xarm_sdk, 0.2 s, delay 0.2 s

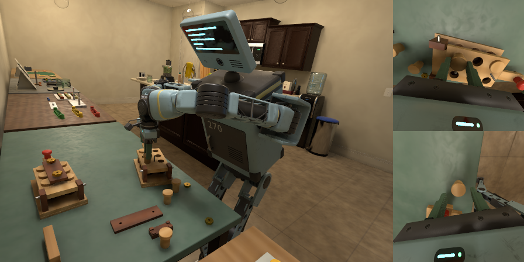R 301 -364 79, 0 0 -100, -98 -21 0, 55. L 425 -127 112, 0 0 -100, -29 -96 0, 37. Base. Camera 831 620 512, -64 -71 -31, -76 64 10
right.set_servo_cartesian([301.4, -363.9, 79.1, -180.0, 0.2, -77.9])
right.set_gripper_position(427)
left.set_servo_cartesian([425.1, -127.5, 112.5, -180.0, -0.3, -16.9])
left.set_gripper_position(286)
base.move(0.0, 0.0, 0.0)

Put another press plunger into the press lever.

right.set_servo_cartesian([301.2, -364.1, 79.0, -180.0, 0.2, -77.9])
left.set_servo_cartesian([425.4, -127.4, 88.7, -180.0, -0.3, -17.0])
left.set_gripper_position(2)
